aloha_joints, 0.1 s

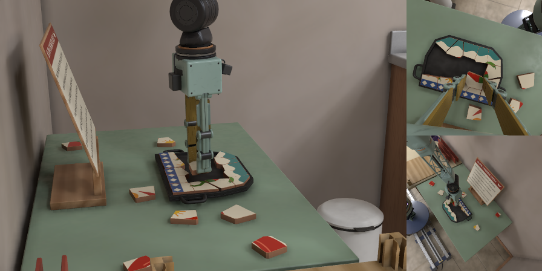R joints -14 33 125 -3 22 -41, 623 137 70, 0 -2 -100, -85 53 -1, 55. Torso joints 83. Base. Camera -219 1145 539, 61 -74 -30, -77 -63 -1
[-0.239, 0.583, 2.181, -0.058, 0.384, -0.723, 0.31, 0.083, 0.000, 0.000, 0.000]

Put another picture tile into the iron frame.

[-0.240, 0.592, 2.183, 0.001, 0.365, -0.779, 0.29, 0.083, 0.000, 0.000, 0.000]
